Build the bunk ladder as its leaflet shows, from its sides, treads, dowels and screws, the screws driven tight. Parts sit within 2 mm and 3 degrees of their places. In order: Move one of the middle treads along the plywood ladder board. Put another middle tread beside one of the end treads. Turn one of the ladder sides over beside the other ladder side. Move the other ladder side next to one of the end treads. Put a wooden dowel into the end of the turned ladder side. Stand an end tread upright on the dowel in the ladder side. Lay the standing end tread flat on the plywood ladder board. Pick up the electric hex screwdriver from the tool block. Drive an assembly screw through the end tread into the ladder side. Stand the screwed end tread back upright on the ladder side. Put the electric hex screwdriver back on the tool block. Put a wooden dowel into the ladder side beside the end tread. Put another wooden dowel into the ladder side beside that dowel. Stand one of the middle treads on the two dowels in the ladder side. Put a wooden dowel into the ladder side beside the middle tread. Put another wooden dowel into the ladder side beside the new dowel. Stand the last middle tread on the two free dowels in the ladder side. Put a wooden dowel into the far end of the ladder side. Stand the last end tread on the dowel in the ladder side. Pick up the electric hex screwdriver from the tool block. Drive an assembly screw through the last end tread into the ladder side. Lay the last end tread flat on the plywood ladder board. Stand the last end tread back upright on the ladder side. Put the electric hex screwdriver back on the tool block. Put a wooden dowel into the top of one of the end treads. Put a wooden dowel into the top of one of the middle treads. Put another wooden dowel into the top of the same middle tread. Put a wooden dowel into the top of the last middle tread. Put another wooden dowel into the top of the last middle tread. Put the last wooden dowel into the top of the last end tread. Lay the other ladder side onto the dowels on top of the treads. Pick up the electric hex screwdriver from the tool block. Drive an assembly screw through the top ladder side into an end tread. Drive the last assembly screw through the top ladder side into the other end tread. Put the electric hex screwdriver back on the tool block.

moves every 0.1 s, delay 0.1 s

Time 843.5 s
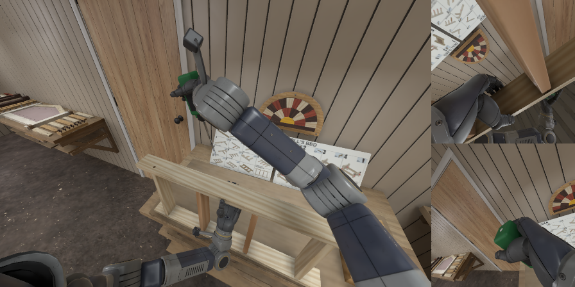C537 R470538363419527552552491585001t512525627i523546612m504536604r488545616l460576604e559574303 L510615332498400501461500408063t514492624i521414625m504414625r487414621l473420609e439636278 E512536

R449507505503501509500e461507498 Lt505437474
R450509502504501509500e460507496
R450509500504501509500e459505494
R451508500503501510500e459504491
R454510500503501509500e460503489
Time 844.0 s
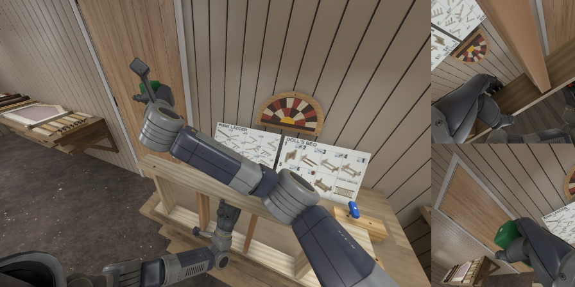C537 R442543365416509554554495584001t512525627i523546612m504536604r488545616l460576604e536577300 L510616332498400501461500408063t514492624i521414625m504414625r487414621l473420609e440636278 E512536

R465513500502501507500e470502490
R479513499501501505500
R493510500
R500507499
hold
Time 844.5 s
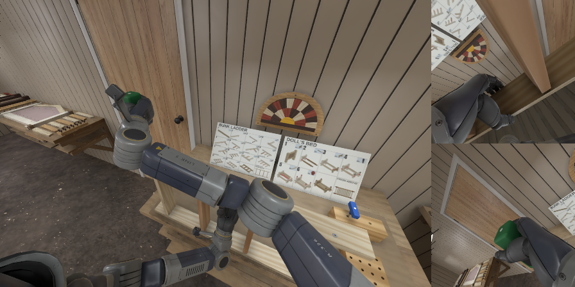C537 R431550365416501555555497584001t512525627i523546612m504536604r488545616l460576604e527580297 L510616332498400501461500408063t514492624i521414625m504414625r487414621l473420609e440636278 E512536

R501500498
hold
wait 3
R502498498
R503498498
hold
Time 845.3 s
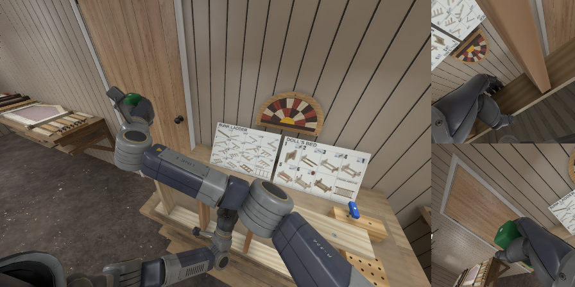C537 R431550365416501555555497584001t512525627i523546612m504536604r488545616l460576604e528580297 L510616332498400501461500408063t514492624i521414625m504414625r487414621l473420609e440636278 E512536

hold
hold
R500499498501498499500
R500499497500494499500
R500499496500490500500 Lt506437474r501509500
R500498494500486500500
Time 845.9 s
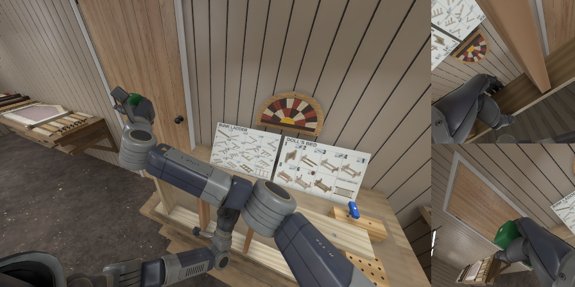C537 R431550364412501548548496588001t512525627i523546612m504536604r488545616l460576604e531581298 L510616332498400501461500408063t514492624i521414625m504414625r487414621l473420609e440636278 E512536

R500498493500483499500e524501507
R500498493500481499500e524499507
R501498493500481500500e524495507
R501499494500483500500e523491506
R501499495500487499500e517489505
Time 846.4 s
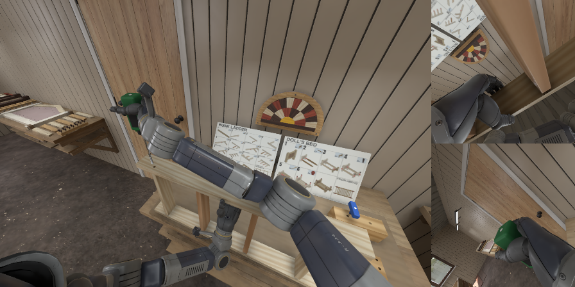C537 R430549361401501517517496598001t512525627i523546612m504536604r488545616l460576604e543580301 L510616332498400501461500408063t515492624i521414625m504414625r488414622l473420609e440636278 E512536

R501498496500492499500e511490503
Re505492502
hold
hold
hold
hold
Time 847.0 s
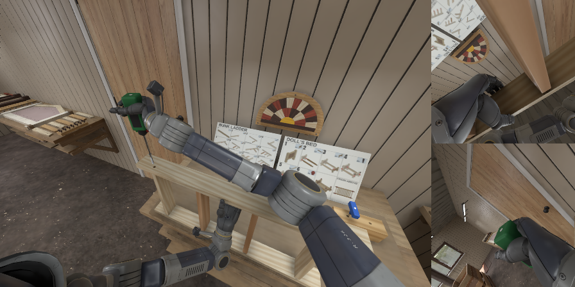C537 R430550360401501510510496599001t512525627i523546612m504536604r488545616l460576604e545578302 L510616332498400501461500408063t515492624i521414625m504414625r488414622l473420609e440636278 E512536

hold
R500499497
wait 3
R501502498500499500500
R502506498
R502507498501500500500
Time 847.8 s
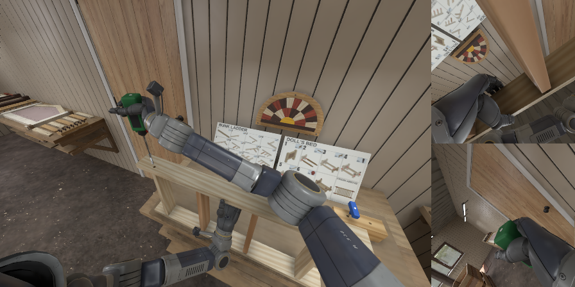C537 R430551360400501509509496600001t512525627i523546612m504536604r488545616l460576604e546580302 L510616332498400501461500408063t515492624i521414625m504414625r488414622l473420609e440636278 E512536

R502506498
R501505498
R500505498
R500504498
R501504498
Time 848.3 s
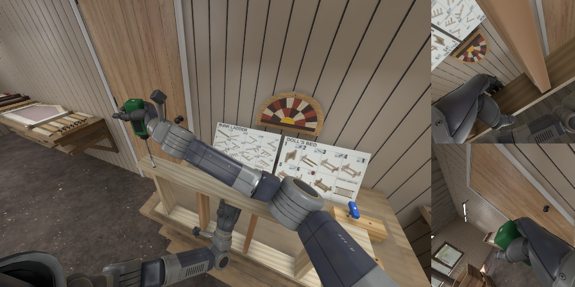C537 R430554360400500509509496599001t512525627i523546612m504536604r488545616l460576604e546583301 L510616332498400501461500408063t515492624i521414625m504414625r488414622l473420609e440636278 E512536

R501504498 Lt507437473r501508500
R501504498
R500506497
R500507497e501504499
R500504498e501501500
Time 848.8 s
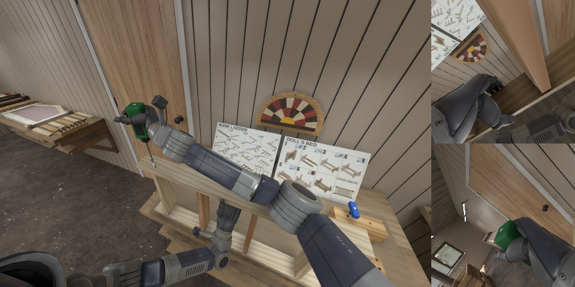C537 R430558360400500510510496599001t512525627i523546612m504536604r488545616l460576604e546586300 L510616332498400501461500408063t515492624i521414625m504414625r488414622l473420609e440636278 E512536

Re500498501
hold
hold
hold
R501500498500500500500
R501501498500501501500
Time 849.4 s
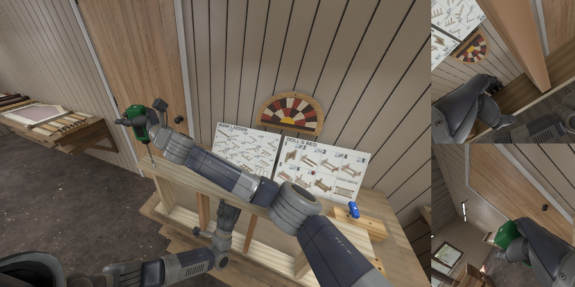C537 R430559360400500509509496599001t512525627i523546612m504536604r488545616l460576604e546587300 L510616332498400501461500408063t515492624i521414625m504414625r488414622l473420609e440636278 E512536

R501502498
R500502498500501501500
R500503499500501501500
R500504500500502501500
R501506501
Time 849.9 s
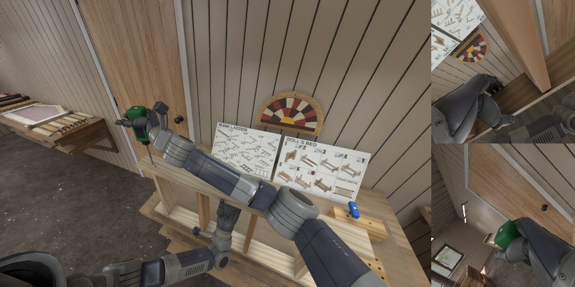C537 R430559360401498511511496599001t512525627i523546612m504536604r488545615l460576604e544590299 L510616332498400501461500408063t515492624i521414625m504414625r488414622l473420609e440636278 E512536

R500507501499501502500
R500508501
hold
hold
R499508502500502502500
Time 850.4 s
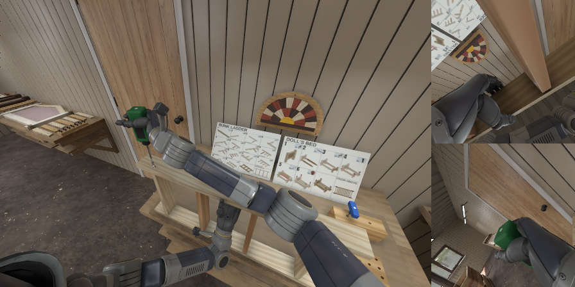C537 R431560360401498512512496599001t512525627i523546612m504536604r488545615l460576604e544590299 L510616332498400501461500408063t516492624i521414625m504414625r488414622l473420609e440636278 E512536

hold
hold
hold
hold
R500506501
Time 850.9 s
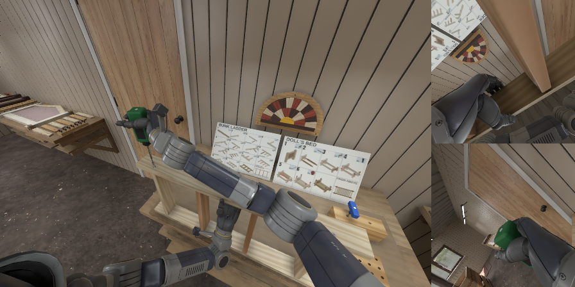C537 R430560360401498512512495599001t512525627i523546612m504536604r488545615l460576604e544591299 L510616332498400501461500408063t516492624i522414625m504414625r488414622l473420609e440636278 E512536

R500506501
hold
hold
R500505501
hold
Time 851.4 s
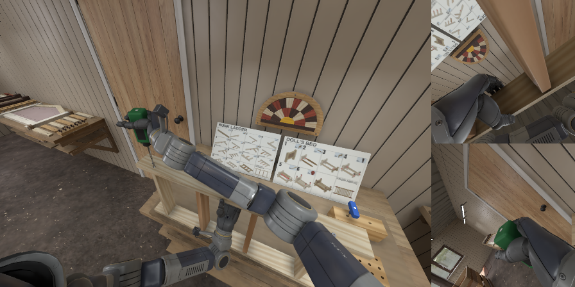C537 R431561360401498512512496599001t512525627i523546612m504536604r488545615l460576604e544592299 L510616332498400501461500408063t516492624i522414625m504414625r488414622l473420609e440636278 E512536

hold
hold
R499503500
R499503500
hold
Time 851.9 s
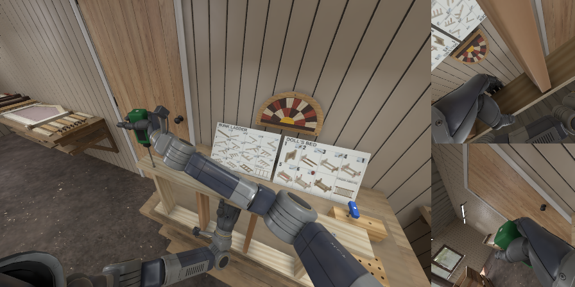C537 R430562360401498512512496599001t512525627i523546612m504536604r488545615l460576604e544592299 L510616332498400501461500408063t516492624i522414625m504414625r488414622l473420609e440636278 E512536

R500502500
R500502500
hold
hold
R500501500
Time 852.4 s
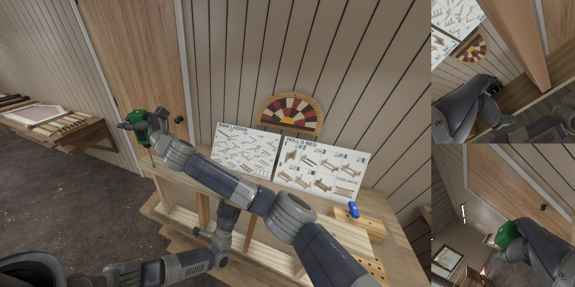C537 R431562360401498512512496599001t512525627i523546612m504536604r488545615l460576604e544592298 L510616332498400501461500408063t516492624i522414625m504414625r488414622l473420609e440636278 E512536

R500501500
R500501500500502502500
hold
R500501500
Rl499499499
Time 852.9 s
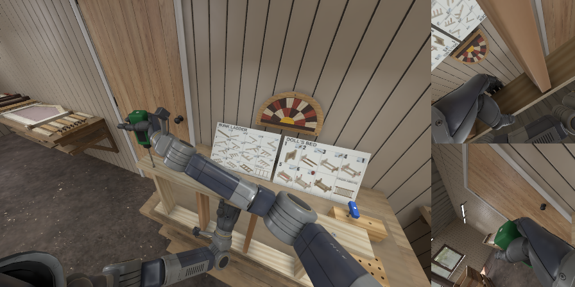C537 R431563360401498511512496599001t512525627i523546612m504536604r488545615l460576604e544593298 L510616332498400501461500408063t516492624i521414625m504414625r488414622l473420609e440636278 E512536

hold
R500501500l499498498
hold
Rl499499498
hold
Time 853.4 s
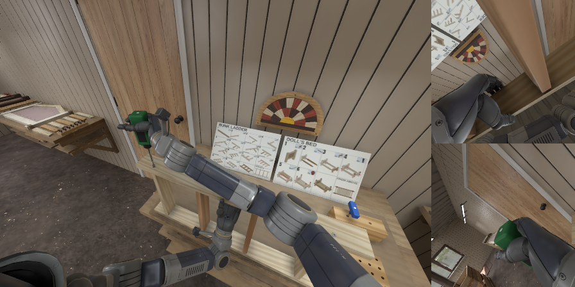C537 R431563360401498511511496599001t512525627i523546612m504536604r488545615l459574602e544593298 L510616332498400501461500408063t516492624i521414625m504414625r488414622l473420609e440636278 E512536

R500501500
hold
hold
hold
R499501500
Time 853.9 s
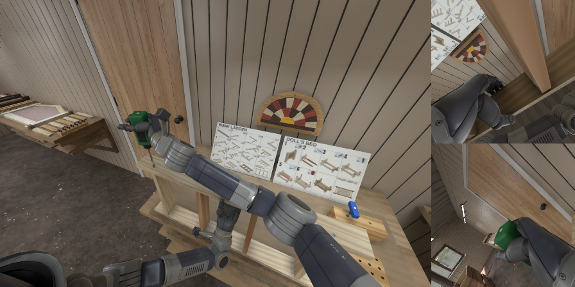C537 R431563360401498511511496599001t512525627i523546612m504536604r488545615l458574601e544593298 L510616332498400501461500408063t516492624i521414625m504414625r488414622l473420609e440636278 E512536

hold
R500501500
hold
R500502500
Rl499499499e496507496
